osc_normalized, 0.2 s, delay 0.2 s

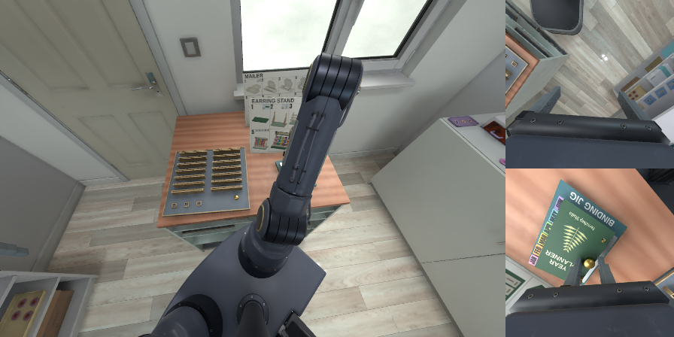R 213 -511 71, -1 0 -100, -8 100 0, 30. L 471 357 301, 0 0 -100, 0 100 0, 110. Base. Head -46 56. Camera 21 -52 756, 39 -40 -83, -72 -69 0

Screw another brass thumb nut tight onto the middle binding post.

[-0.003, -0.002, 0.002, 0.007, -0.003, 0.649, 0.46, 0.000, 0.000, 0.000, 0.000, 0.000, 0.000, -1.00, 0.000, 0.000, 0.000, 0.000, 0.000]
